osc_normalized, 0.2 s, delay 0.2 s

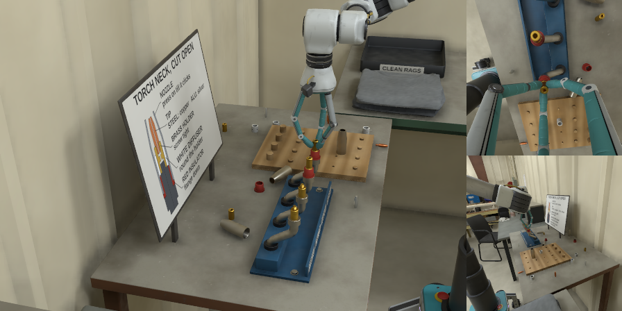R 478 99 166, 0 0 -100, 73 -68 0, 9, tips 0 -11 199, 10 5 199, -11 4 199. Base. Camera 394 1449 869, 18 -86 -48, -98 -20 -2

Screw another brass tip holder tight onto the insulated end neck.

[0.000, 0.000, 0.000, 0.000, 0.000, 0.000, 1.00, 0.000, 0.000, 0.000, 0.000, 0.000, 0.000, 0.000, 0.000, 0.000, 0.000, 0.000, 0.000]
